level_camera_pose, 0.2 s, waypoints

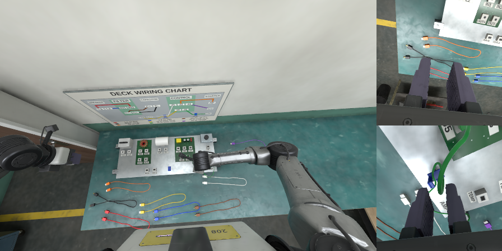R 58 748 52, 0 100 0, 20 0 98, 20. L -458 513 55, 0 100 0, 100 0 7, 24. Base. Head -4 69. Camera 851, 0 93 36, 100 0 0
R514687263500600500520500598020 L386628264500600500600500507024 B500500500 E500500

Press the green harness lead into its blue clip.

R511693263500600500535500594020 L385628264
